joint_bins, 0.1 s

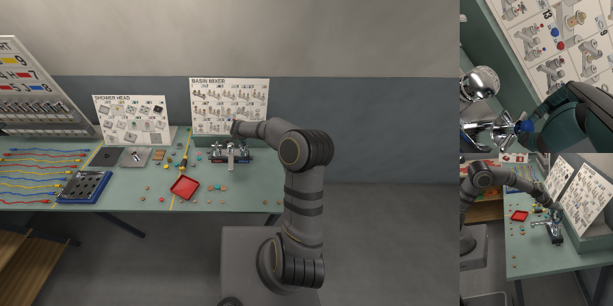R joints 6 35 28 95 -72 39 62, 584 80 940, 0 -28 -96, 100 -1 1, 7, tips 13 24 104, 14 50 105, 6 37 53. Torso joints 558. Base. Head 0 50. Camera 17 159 1526, 64 0 -77, 0 -100 0

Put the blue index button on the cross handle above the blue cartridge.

128 129 127 128 127 128 129 0 129 129 128 128 129 129 128 128 127 128 128 128 128 128 128
